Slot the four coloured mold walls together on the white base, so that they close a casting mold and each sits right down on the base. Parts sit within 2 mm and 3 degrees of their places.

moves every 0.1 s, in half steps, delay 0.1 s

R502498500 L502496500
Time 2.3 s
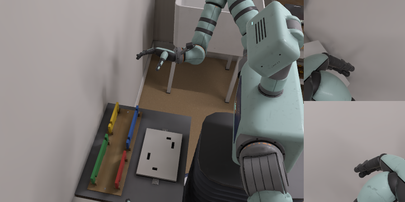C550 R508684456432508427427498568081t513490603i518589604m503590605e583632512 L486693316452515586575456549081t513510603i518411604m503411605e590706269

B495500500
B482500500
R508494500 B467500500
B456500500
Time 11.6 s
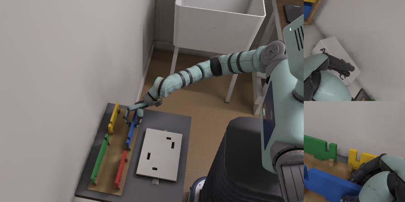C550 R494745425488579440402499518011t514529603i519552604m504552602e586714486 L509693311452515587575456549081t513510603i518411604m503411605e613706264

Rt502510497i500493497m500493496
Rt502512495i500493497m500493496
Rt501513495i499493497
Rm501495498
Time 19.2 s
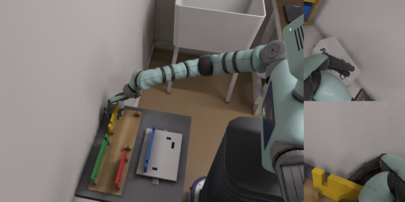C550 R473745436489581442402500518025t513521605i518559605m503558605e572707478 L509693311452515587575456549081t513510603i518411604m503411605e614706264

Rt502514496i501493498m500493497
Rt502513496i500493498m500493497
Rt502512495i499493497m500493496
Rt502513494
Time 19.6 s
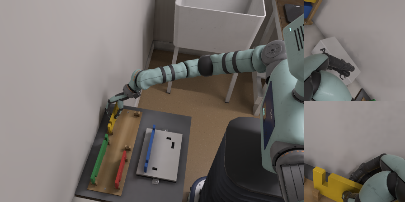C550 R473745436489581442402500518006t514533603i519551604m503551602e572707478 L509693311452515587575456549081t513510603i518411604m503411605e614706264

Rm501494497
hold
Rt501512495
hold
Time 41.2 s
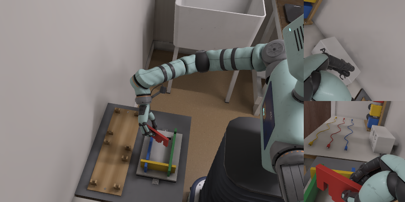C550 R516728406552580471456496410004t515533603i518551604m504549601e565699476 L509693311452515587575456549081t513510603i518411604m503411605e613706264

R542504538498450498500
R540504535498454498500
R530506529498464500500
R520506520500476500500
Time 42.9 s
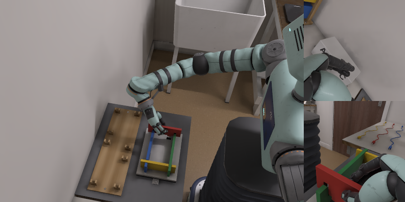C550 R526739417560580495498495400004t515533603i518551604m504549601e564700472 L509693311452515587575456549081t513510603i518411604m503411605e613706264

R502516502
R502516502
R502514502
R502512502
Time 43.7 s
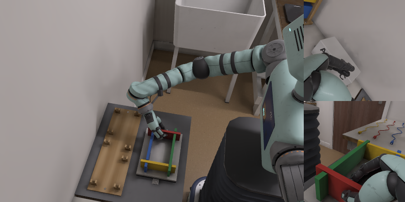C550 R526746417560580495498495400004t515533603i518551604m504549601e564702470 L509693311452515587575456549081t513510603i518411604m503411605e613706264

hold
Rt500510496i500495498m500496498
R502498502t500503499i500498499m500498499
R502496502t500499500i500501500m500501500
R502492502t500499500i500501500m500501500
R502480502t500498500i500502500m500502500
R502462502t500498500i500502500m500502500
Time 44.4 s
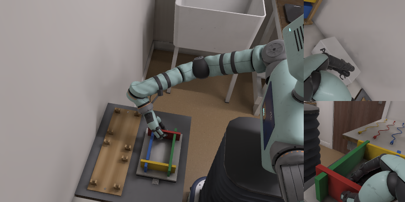C550 R526745417560580495498495400008t516531603i519553604m504550601e564702470 L509693311452515587575456549081t513510603i518411604m503411605e613706264

R504438507498502500500t499493501i500505501m500505501
R506420519498504500500t498491501i500505501m500506502
R511418543500510500500t498492501i499504501m499505503
R513424565500516500500t498494500m499504502
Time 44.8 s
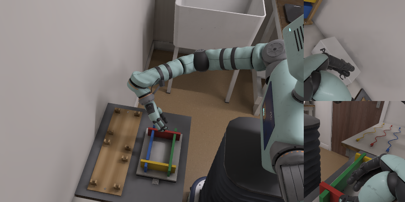C550 R527731419559581494496495400020t514524604i519558605m504556603e564698476 L509693311452515587575456549081t513510603i518411604m503411605e613706264

R516434578500520498500t499497500
R516444580498522498500i500501500m500502501
R515458564498516498500t500499501
R511472543500510498500
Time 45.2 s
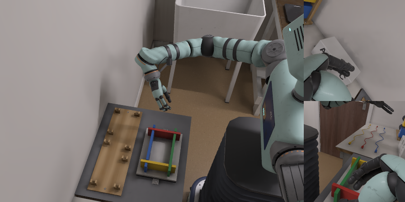C550 R530718435557581484481494402027t513520604i518559605m503559605e572691492 L509693311452515587575456549081t513510603i518411604m503411605e613706264

R504486520
R503494505500502498500
hold
R502498500
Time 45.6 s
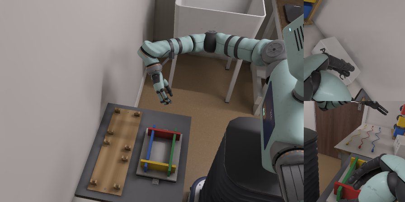C550 R530716439557580482478495403028t513519605i518560605m504560605e575689497 L509693311452515587575456549081t513510603i518411604m503411605e613706264

hold
hold
hold
hold
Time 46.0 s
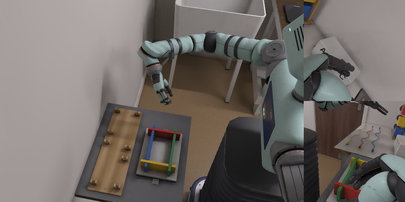C550 R530716439557580482478495403028t513519605i518560605m504560605e575689497 L509693311452515587575456549081t513510603i518411604m503411605e613706264

hold
hold
hold
hold
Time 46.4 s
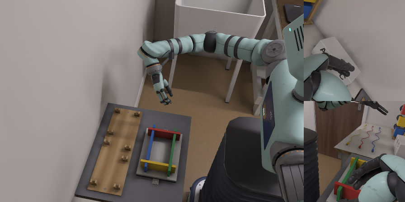C550 R530716439557580482478495403028t513519605i518560605m504560605e575689496 L509693311452515587575456549081t513510603i518411604m503411605e613706264

done
